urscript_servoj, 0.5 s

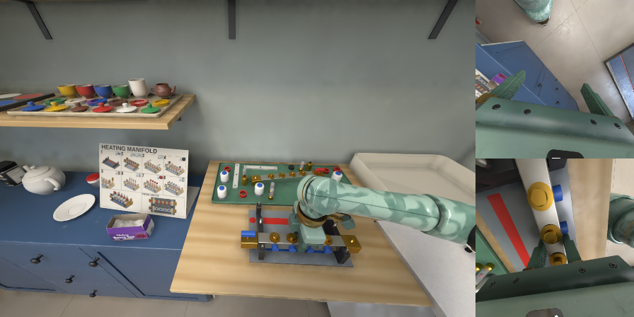R joints 66 54 -77 125 106 -111 24, 363 -220 948, -1 -1 -100, -99 15 0, 32. L joints 88 120 -68 137 -118 121 -172, 204 463 1123, 1 1 -100, -50 87 0, 110. Torso joints 378. Base. Head -6 36. Camera 139 -10 1431, 81 -9 -58, -11 -99 0
servoj([1.1550, 0.9443, -1.3463, 2.1849, 1.8554, -1.9415, 0.4198]) # right
rq_move(181) # right
servoj([1.5310, 2.0867, -1.1896, 2.3871, -2.0588, 2.1052, -3.0093]) # left
rq_move(0) # left
set_torso([0.378])
set_base([0.000, 0.000, 0.0000])
set_head([-0.1122, 0.6237])

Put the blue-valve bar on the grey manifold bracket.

servoj([1.1537, 0.9417, -1.3510, 2.1802, 1.8570, -1.9448, 0.4218]) # right
rq_move(146) # right
servoj([1.5314, 2.0881, -1.1889, 2.3877, -2.0582, 2.1056, -3.0103]) # left
